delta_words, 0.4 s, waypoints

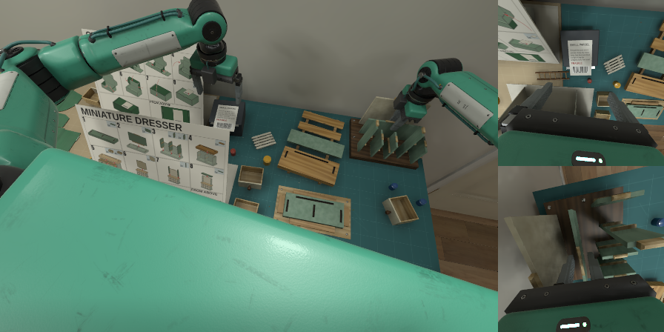R 498 627 494, 0 100 0, -20 0 -98, 26. L -88 491 493, 0 100 0, 95 0 -32, 110. Base. Camera 723, 0 89 46, 100 0 0

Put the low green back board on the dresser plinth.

R right 0 close 26 L right 0 tipaway 0
